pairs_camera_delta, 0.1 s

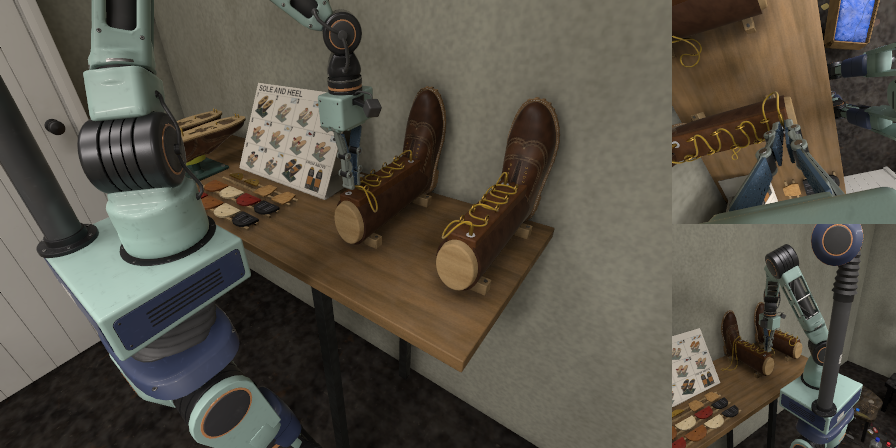R 32 -97 798, 8 83 55, -66 46 -59, 6. Base. Camera 534, -8 -84 -54

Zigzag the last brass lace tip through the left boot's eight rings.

position x=+2 y=+11 z=+6 rotation rx=-0.5 ry=-0.1 rz=+0.2 grip=-6 | base forward=+0 left=+0 turn_left=+0.0
